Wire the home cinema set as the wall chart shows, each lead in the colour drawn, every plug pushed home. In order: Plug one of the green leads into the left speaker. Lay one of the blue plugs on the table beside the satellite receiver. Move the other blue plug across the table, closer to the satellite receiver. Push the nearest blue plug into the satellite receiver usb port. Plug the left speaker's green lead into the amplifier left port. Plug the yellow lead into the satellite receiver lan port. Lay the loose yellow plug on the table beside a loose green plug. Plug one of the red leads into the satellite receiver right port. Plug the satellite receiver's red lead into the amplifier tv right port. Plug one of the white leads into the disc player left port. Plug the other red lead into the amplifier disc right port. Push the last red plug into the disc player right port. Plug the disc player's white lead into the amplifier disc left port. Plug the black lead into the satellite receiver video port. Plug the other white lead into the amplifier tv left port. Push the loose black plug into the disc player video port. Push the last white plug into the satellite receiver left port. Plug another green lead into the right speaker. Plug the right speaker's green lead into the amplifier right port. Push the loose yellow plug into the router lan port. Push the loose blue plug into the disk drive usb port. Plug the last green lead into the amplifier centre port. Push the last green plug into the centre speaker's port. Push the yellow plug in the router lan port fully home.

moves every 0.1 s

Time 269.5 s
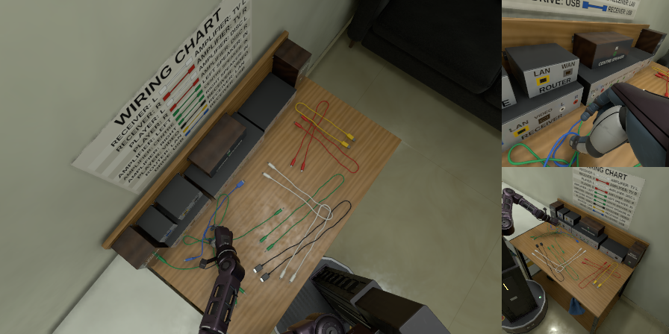C575 R465779261451587508516500599014t512521604i513558605m505537562r492534555l482533550e477711176

hold
hold
hold
R506501508500498500500
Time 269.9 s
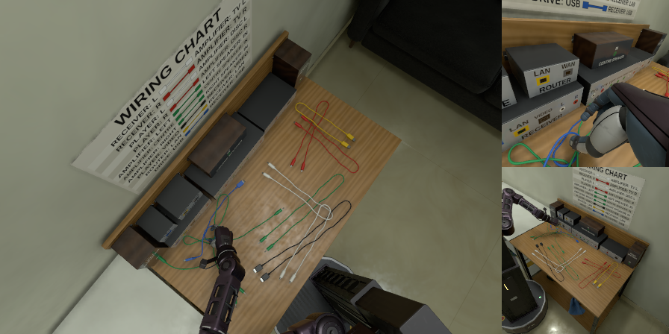C575 R465779261450587507515500599014t512521604i513558605m505537562r492534555l482533550e477711176

R512503518500496500500
R518505530500494500500
R522506537500491500500
R527507544500488500500
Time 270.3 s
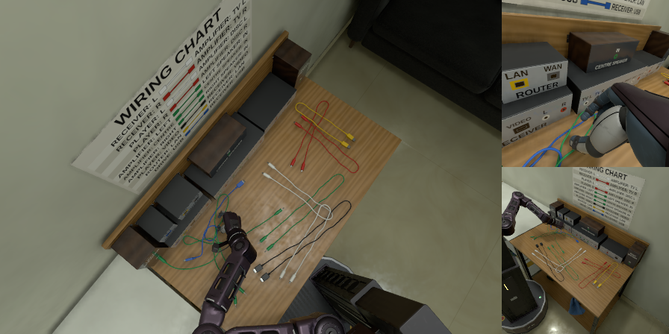C575 R473781275450587501504500600014t512521604i513558605m505537562r492534555l482533550e473718190

R529508547500487501500
R530508548500485501500e511516577
R530507548501485500500e521503577
R530507548501485500500e530494575
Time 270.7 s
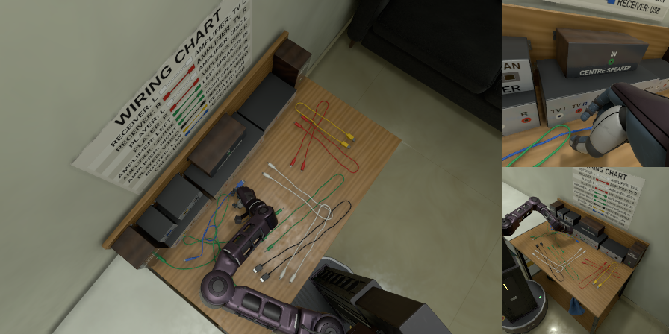C575 R485785295451587491482500598014t512521604i513558605m505537562r492534555l482533550e477724222

R529508547500485501500e538496571
R528509545500487501500e539504559
R524511540501490500500e536513546
R512514526501493500500e526513529
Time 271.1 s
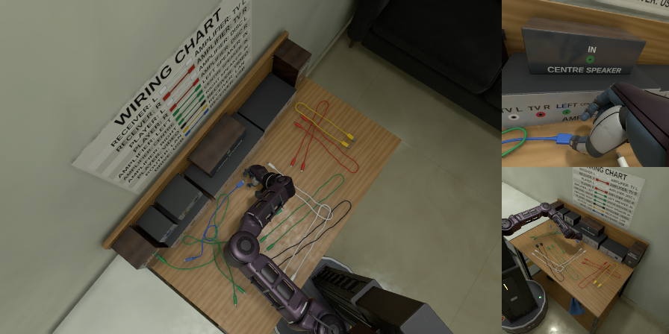C575 R497790314453587482464500593014t512521604i513558605m505537562r492534555l482533550e493726248

R502515513501495500500
R498510503
hold
R499499499
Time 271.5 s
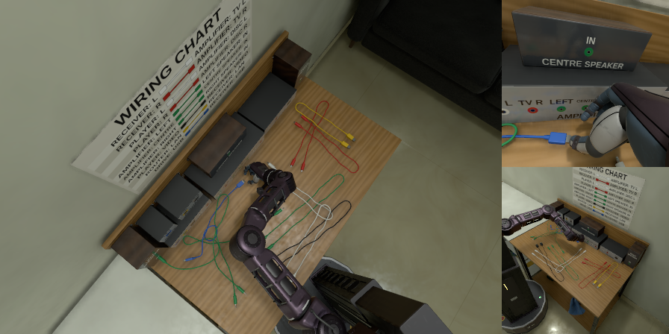C575 R496794316454587481461500592014t512521604i513558605m505537562r492534555l482533550e497728252

hold
R499500499500499500500
R494505497500493500500
R490511495500487500500
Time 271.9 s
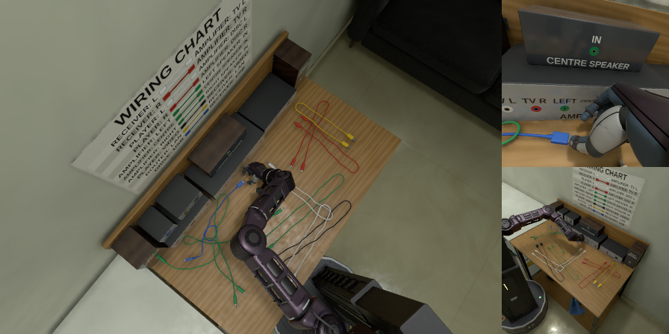C575 R495795315455587477455500589014t512521604i513558605m505537562r492534555l482533550e498728253

R489513495500485500500
R490512495500485500500
R490514495500486500500
R490516495500489500500
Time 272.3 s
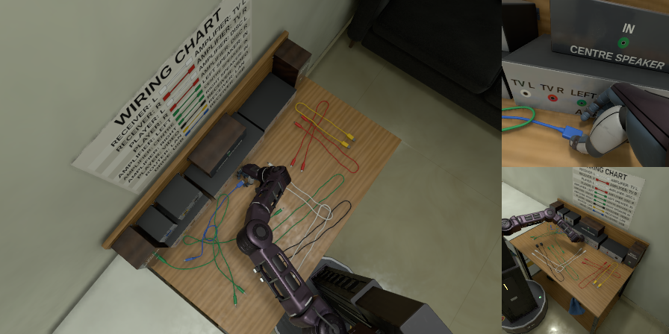C575 R490802313461586468437500577014t512521604i513558605m505537562r492534555l482533550e503731257

R494516496500494500500
R497514497
R499508498
hold
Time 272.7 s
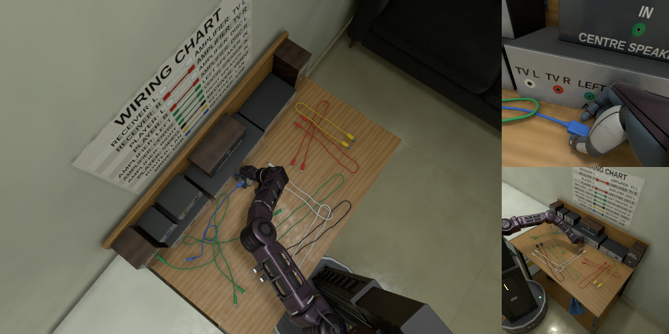C575 R489806313462586467434500575014t513521604i513558605m505537562r492534555l482533550e505734259

Rt499500500
Ri499499500
Rt499504500i499496500
hold
Ri500495500
Rt499504500i500494500
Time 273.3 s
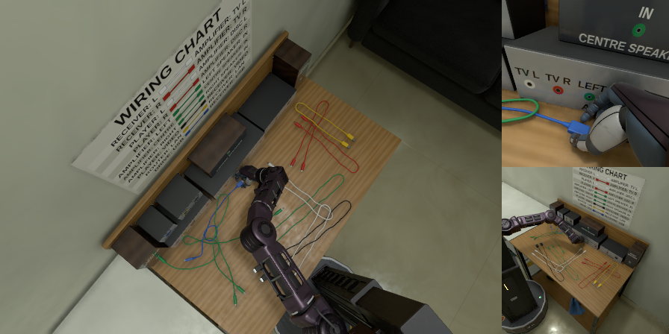C575 R489806313462586467434500575010t513524604i513557606m505537562r492534555l482533550e505734259

hold
Rt500504500i501493499
Rt500504500i501491499
Rt500504500
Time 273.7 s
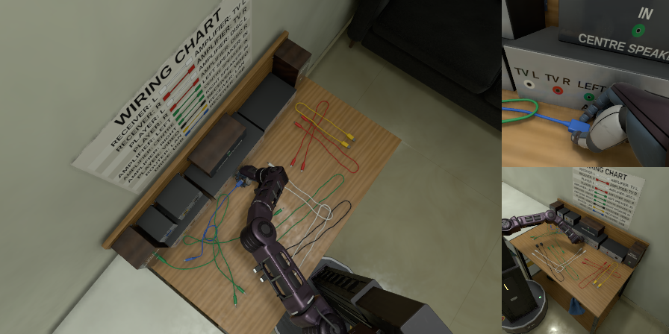C575 R489806313462586467434500575006t513527605i513554606m505537562r492534555l482533550e505734259

Rt500502499i500495498
Rt500507498i501491497m500500499r500500499l500500499
Rt501511496i502486495m500500497r500500497l500500498
Rl501500498
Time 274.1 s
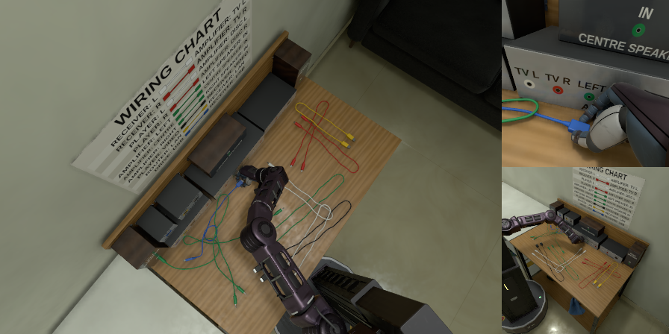C575 R489806313462586467434500575005t513527604i513553606m505537561r492534554l482533549e505734259

Rt501512496m500500497l501500498
R501499498m500500497r500500498l501500498
R501495498r500500498l500500498
R500490499
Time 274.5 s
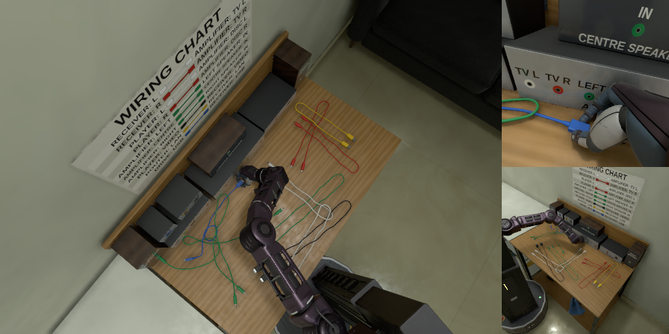C575 R489806313462586467434500575004t513528604i513552606m505537557r492534551l483533547e505733258

R500486498t500508498i501490497m500500497r500500498l500500498
R500486498t500505499i501494499r500500498
R500487499r500501499l500501499
R500491499i501494498m500500501
